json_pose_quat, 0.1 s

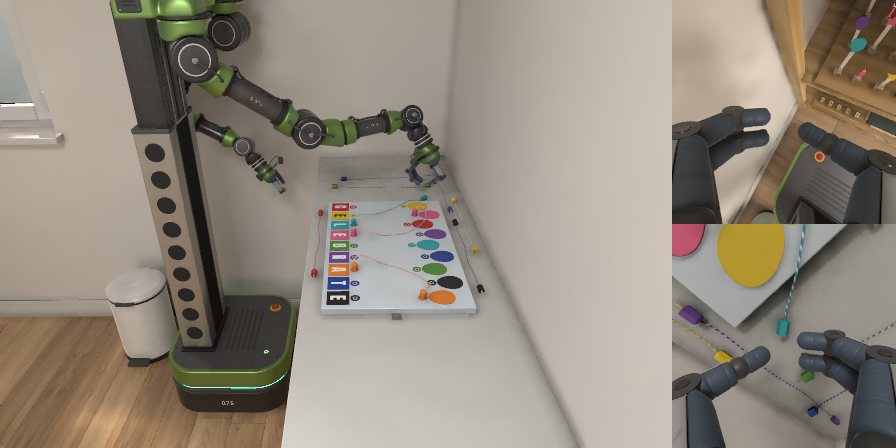R 741 -20 918, 2 8 -100, -82 57 3, 25, tips 0 -21 129, 12 20 131, -12 21 131. L 214 254 783, 46 43 -78, 40 -88 -25, 25, tips 0 22 129, 12 -20 130, -12 -21 130. Base. Camera 498 -1528 1629, -4 87 -50, 100 3 -3
{"right": {"position": [0.741, -0.020, 0.918], "rotation": [0.024, -0.464, 0.885, 0.030], "gripper": 0.025, "thumb": [0.000, -0.021, 0.129], "index": [0.012, 0.020, 0.131], "middle": [-0.012, 0.021, 0.131]}, "left": {"position": [0.214, 0.254, 0.783], "rotation": [0.181, -0.930, -0.163, -0.277], "gripper": 0.025, "thumb": [0.000, 0.022, 0.129], "index": [0.012, -0.020, 0.130], "middle": [-0.012, -0.021, 0.130]}, "base": [0.000, 0.000, 0.000]}

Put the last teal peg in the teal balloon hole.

{"right": {"position": [0.743, -0.019, 0.916], "rotation": [0.020, -0.478, 0.878, 0.017], "thumb": [0.000, -0.021, 0.130]}, "left": {"thumb": [0.000, 0.022, 0.130]}}
